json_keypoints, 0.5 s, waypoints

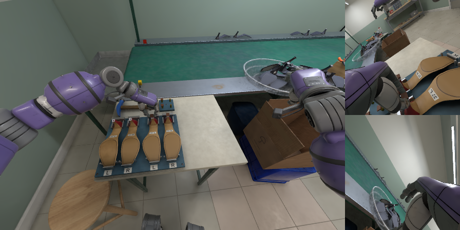R 586 -344 253, 55 -44 -71, 81 7 58, 68, tips 15 5 124, 23 88 125, 6 88 125, -10 41 66. L 512 171 97, -2 -4 -100, -27 96 -4, 4, tips 15 -34 124, 15 -61 126, 7 -44 69, -10 -41 61. Base. Head 10 50. Camera 188 13 510, 63 11 -77, 17 -98 0
{"right": {"points": [519.5, -291.9, 338.8, 550.3, -347.3, 227.8, 621.2, -341.1, 279.1], "thumb": [15.0, 5.2, 124.3], "index": [23.4, 88.0, 125.4], "middle": [6.0, 87.9, 125.1], "ring": [-10.2, 40.6, 65.9]}, "left": {"points": [514.5, 176.2, 217.1, 508.8, 182.3, 96.8, 515.3, 159.5, 97.7], "thumb": [15.1, -33.9, 124.4], "index": [15.3, -61.3, 125.7], "middle": [6.6, -44.0, 68.5], "ring": [-9.9, -40.8, 61.4]}, "base": [0.0, 0.0, 0.000], "head": [0.173, 0.873]}

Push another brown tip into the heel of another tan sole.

{"right": {"points": [519.5, -291.9, 338.7, 550.1, -347.3, 227.7, 621.3, -341.1, 279.2], "thumb": [15.1, 5.3, 124.3], "index": [23.3, 87.9, 125.4], "middle": [6.0, 88.1, 125.2], "ring": [-10.2, 40.6, 66.1]}, "left": {"points": [516.8, 176.4, 209.3, 511.5, 180.8, 89.1, 517.0, 161.6, 89.8], "thumb": [15.1, -38.9, 123.0], "index": [15.8, -56.9, 124.6], "middle": [6.5, -43.9, 68.3], "ring": [-9.9, -40.8, 61.3]}, "head": [0.172, 0.873]}
